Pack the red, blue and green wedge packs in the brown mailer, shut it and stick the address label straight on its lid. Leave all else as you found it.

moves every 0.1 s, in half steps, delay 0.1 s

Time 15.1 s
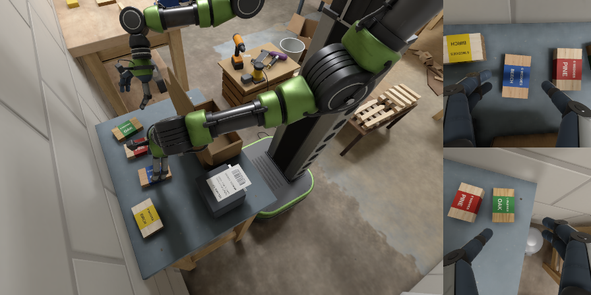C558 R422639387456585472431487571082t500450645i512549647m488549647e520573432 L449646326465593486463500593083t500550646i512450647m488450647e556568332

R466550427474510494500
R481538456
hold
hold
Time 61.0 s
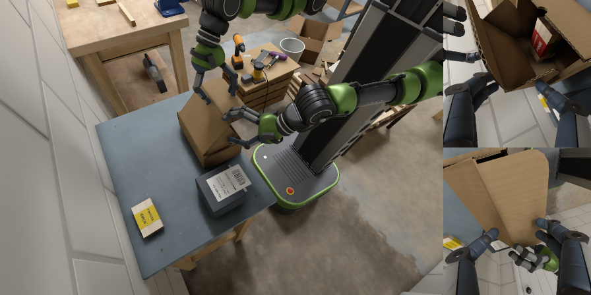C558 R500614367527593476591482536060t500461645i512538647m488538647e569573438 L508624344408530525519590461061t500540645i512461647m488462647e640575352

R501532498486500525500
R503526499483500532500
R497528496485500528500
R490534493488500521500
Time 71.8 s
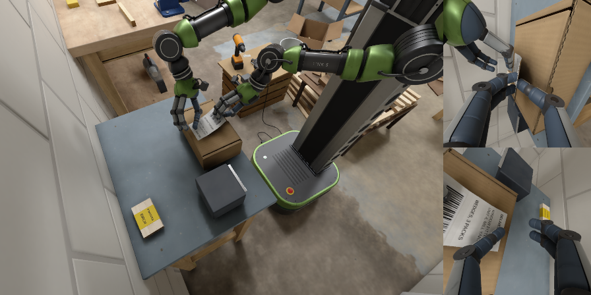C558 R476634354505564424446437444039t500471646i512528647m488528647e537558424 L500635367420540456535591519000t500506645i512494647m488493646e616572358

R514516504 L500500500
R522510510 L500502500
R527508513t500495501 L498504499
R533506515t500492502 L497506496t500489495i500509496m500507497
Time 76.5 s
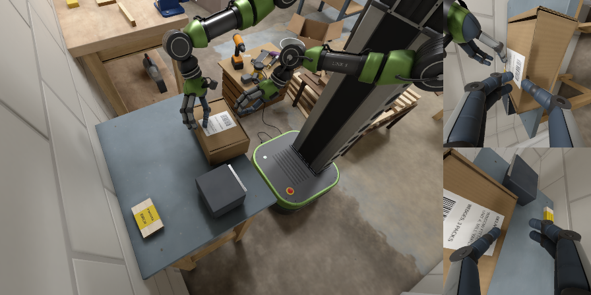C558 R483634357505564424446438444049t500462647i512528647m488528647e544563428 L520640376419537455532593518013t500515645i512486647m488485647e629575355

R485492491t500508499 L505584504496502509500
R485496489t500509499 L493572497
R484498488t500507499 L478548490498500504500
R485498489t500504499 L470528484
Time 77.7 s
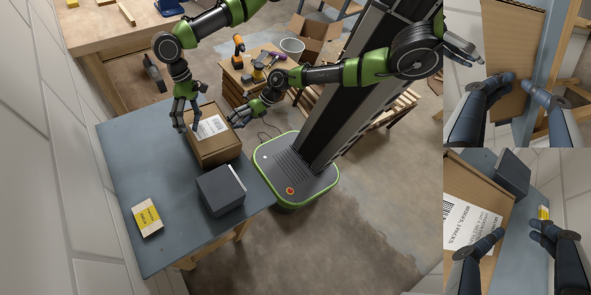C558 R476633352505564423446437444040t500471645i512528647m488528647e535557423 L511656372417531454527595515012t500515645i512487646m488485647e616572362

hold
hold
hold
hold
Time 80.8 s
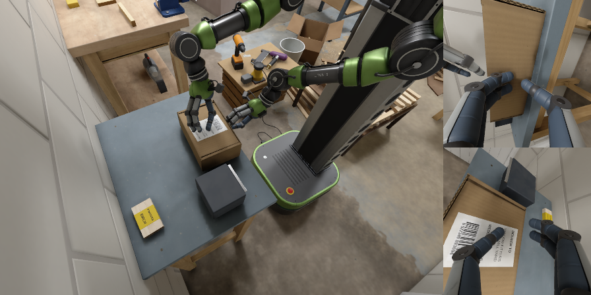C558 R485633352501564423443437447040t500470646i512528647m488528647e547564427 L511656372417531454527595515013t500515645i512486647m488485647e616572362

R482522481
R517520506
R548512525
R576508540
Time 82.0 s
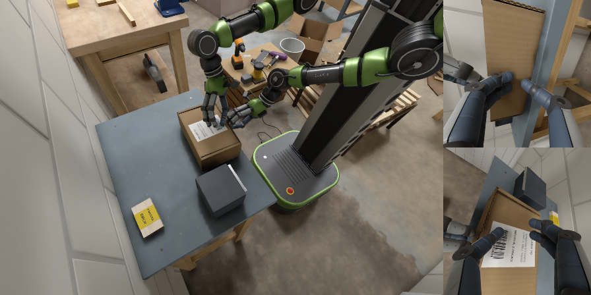C558 R497635360501564423443437447042t500469646i512528647m488528647e561571435 L511655372417531454527595515013t500515645i512486647m488485647e616572362

R392490485
R392496490
R407502496
R438514500
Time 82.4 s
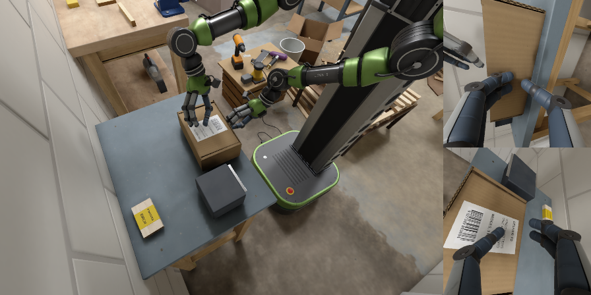C558 R482633358501564423443437447040t500470646i512528647m488528647e546564429 L511656372417531454527595515013t500515645i512486647m488485647e616572362

R470522504
R512522512
R547514526
R574508539t500499500
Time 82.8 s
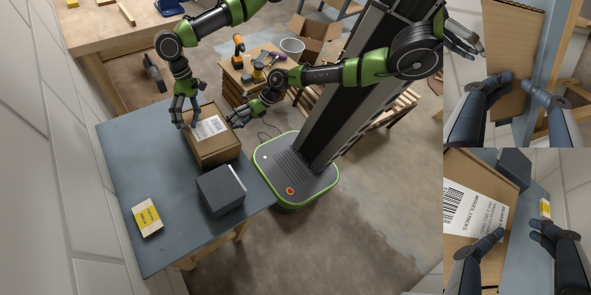C558 R474636358501564423443437447039t500472646i512528647m488528647e537559426 L511656372417531454527595515013t500515645i512486647m488485647e616572362

R593506548t500496500
R596504549
R590500549t500492501i500503500m500503500 L504498500t500505500i500496500m500496500
R567480540t500485501i500508500m500508500 L522494504t500513500i500487500m500487500
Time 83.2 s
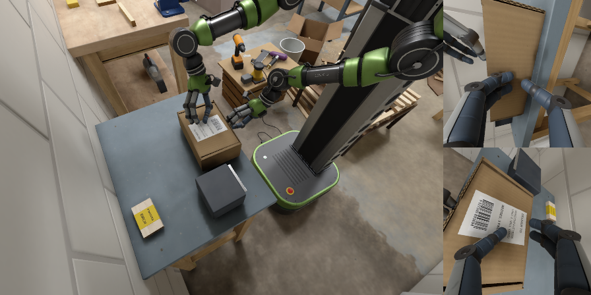C558 R486637365501564423443437447036t500474645i512528647m488528647e551567433 L511655372417531454527595515013t500515645i512486647m488485647e616572362

R543454536t500484501m500507500 L546486506501500498500t500515500i500484500m500485500
R526430543502500505500t500486500 L568472501503500493500i500488500
R521414558505502509500t500497500 L580456493507500485500
R522416576508504517500t500503500 L576446484511500476500
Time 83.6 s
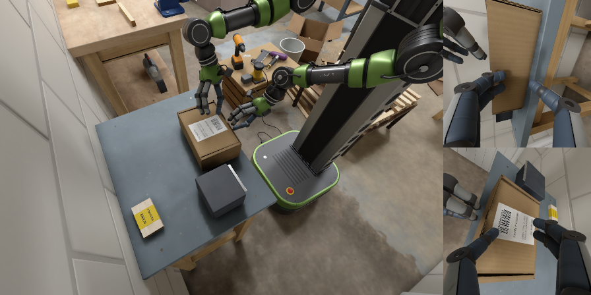C558 R494632371500564423443437447058t500459646i512535647m488534647e562572439 L516654373417532454528595515040t500529645i512472647m488472647e622573359

R525426589510506522500t500505500 L567442480514500471500
R522446585511506523500t500504500 L549450481514500471500
R519464573509504519500 L533460487511500476500
R511480547507502512500 L517476492507500485500
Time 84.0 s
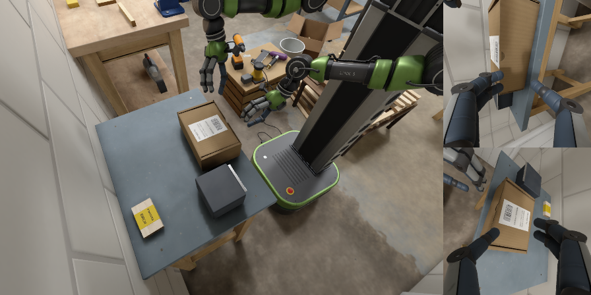C558 R497620384491568427449434445056t500462646i512535647m488535647e574574445 L528646370423546457541589522044t500531645i512470647m488470647e635575351

hold
hold
hold
L503498499500500500500
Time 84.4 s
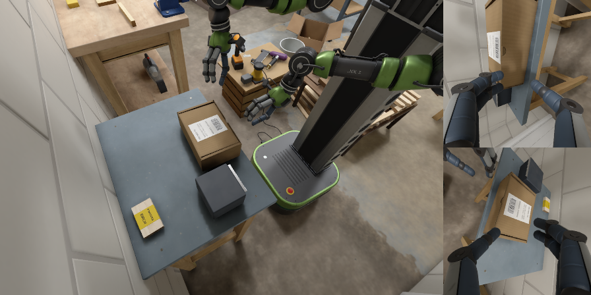C558 R497618390487569429452433443055t500463646i512535647m488535647e578575446 L530643369426553459547585524044t500531645i512470647m488470647e637575350

hold
hold
R483500475495500496500
R460502448493498490500
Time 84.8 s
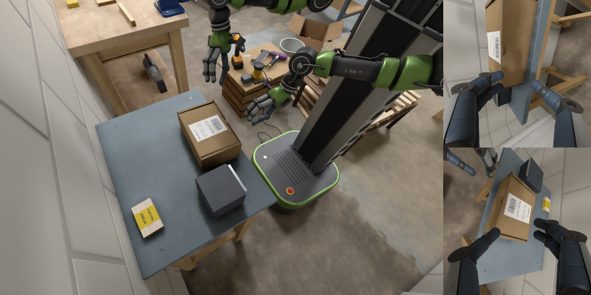C558 R498618390487569429452433443055t500463646i512535647m488535647e578575447 L530643369426553459547585524044t500531645i512470647m488470647e637575350

R436508419492496483500
R420516401491494481500
R413526393491496481500
R414534391491496482500
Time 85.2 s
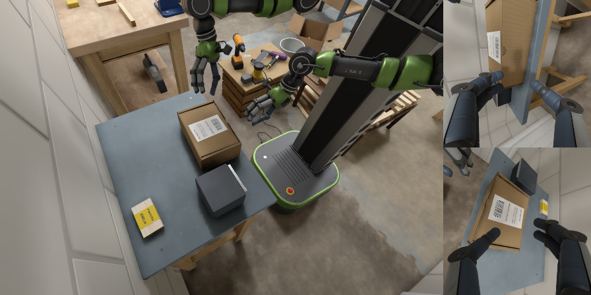C558 R488620377495567426447435445055t500463646i512535647m488535647e565572441 L530643369426553459547585524044t500531645i512470647m488470647e637575350

R423542400
R436550410496498494500
R455554435
R474556457
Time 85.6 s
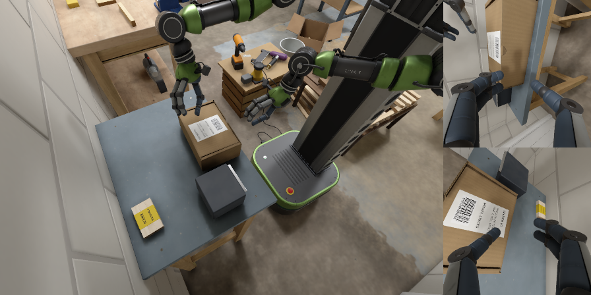C558 R475627361501564423444437446055t500463646i512535647m488535647e545564431 L530643369426553459547585524044t500531645i512470647m488470647e637575350

R490550480
R497540492
R501526498
hold
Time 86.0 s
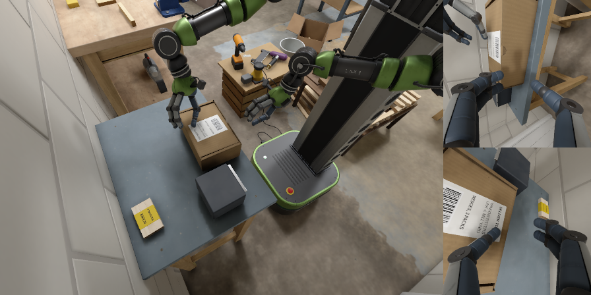C558 R473635357501564423444437447054t500464646i512535647m488535647e537559426 L530643369426553459547585524044t500531645i512470647m488470647e637575350

hold
R502500501500500500500t500497500
R501480507
R503456517t500495501
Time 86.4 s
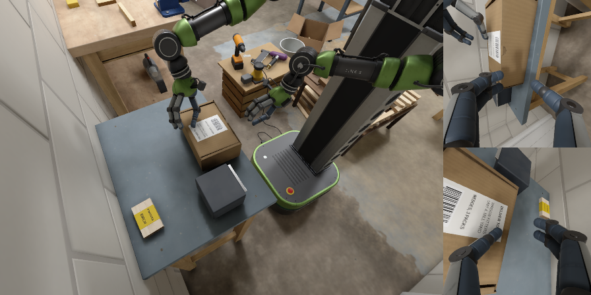C558 R473635357501564424443437446052t500466645i512535647m488535647e535558425 L530643369426553459547585524044t500531645i512470647m488470647e637575350

R509428537 L502498501
R515414558t500499500
R520416580t500501500
R522426590
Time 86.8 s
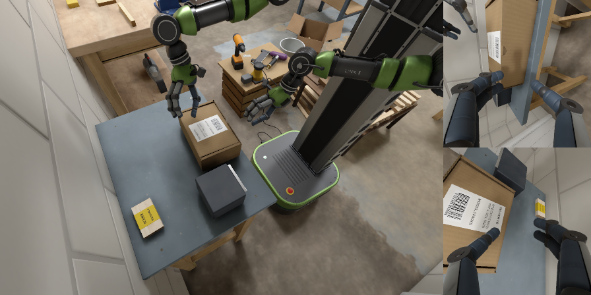C558 R474625363501565424443437446056t500462646i512535647m488535647e541562429 L530643369426553459547585524044t500531645i512470647m488470647e637575350

R519446586
R517464572
R511480547
hold
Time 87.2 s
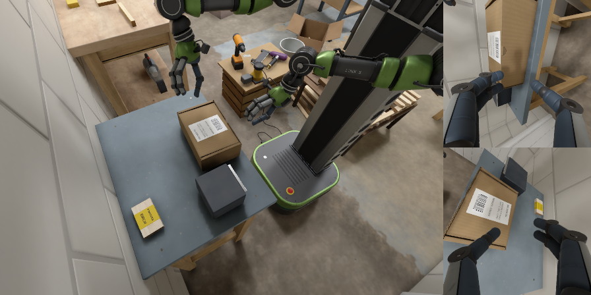C558 R476616377501564423443437447055t500463646i512535647m488535647e548566436 L530643369426553459547585524044t500531645i512470647m488470647e637575350

R505496509
hold
hold
hold
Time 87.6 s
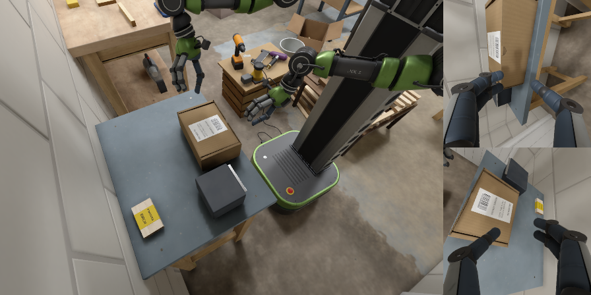C558 R477616378501564423444437447055t500463646i512535647m488535647e549567437 L530643369426553459547585524044t500531645i512470647m488470647e637575350

hold
hold
hold
hold
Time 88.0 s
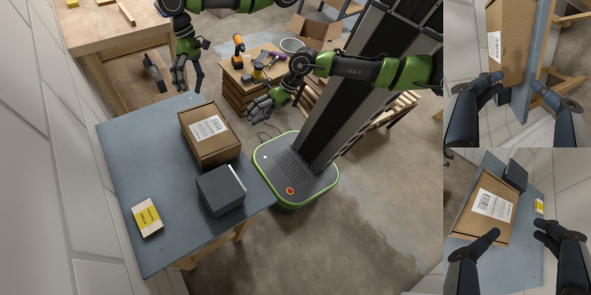C558 R477616378501564423443437447055t500463646i512535647m488535647e549567437 L530643369426553459547585524044t500531645i512470647m488470647e637575350

hold
hold
hold
hold
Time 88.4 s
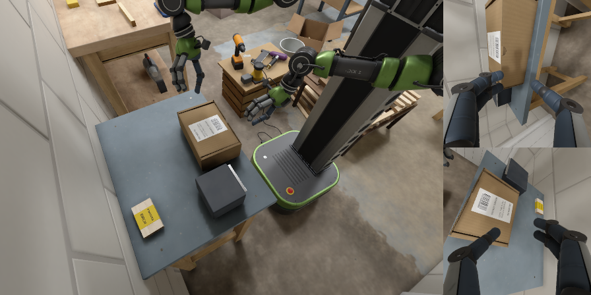C558 R476616378501564423443437447055t500463646i512535647m488535647e549567437 L530643369426553459547585524044t500531645i512470647m488470647e637575350

done
